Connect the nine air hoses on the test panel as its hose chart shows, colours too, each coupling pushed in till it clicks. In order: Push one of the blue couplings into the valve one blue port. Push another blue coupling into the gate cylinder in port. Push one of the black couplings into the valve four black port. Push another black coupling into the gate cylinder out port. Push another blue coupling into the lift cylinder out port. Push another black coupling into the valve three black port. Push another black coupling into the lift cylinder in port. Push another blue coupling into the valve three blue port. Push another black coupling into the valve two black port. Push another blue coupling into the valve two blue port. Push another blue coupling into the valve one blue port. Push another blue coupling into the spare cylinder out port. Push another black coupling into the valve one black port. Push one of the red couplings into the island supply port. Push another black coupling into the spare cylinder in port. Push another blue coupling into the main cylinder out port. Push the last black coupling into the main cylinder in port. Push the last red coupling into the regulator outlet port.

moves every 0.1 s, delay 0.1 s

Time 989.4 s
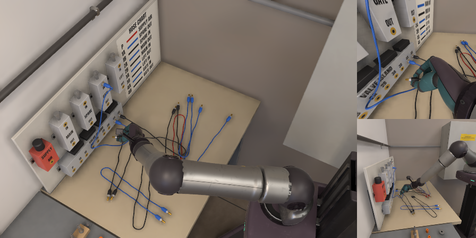C553 R442802454433571521529500596003t515534625i516558626m507544564r490542557l479542552e496705361

hold
hold
hold
hold
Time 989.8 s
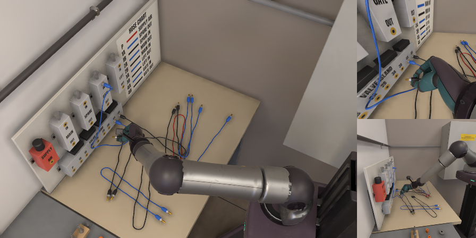C553 R442802455433571521529500596003t515534625i516558626m507544564r490542557l479542552e496705361

hold
hold
hold
hold
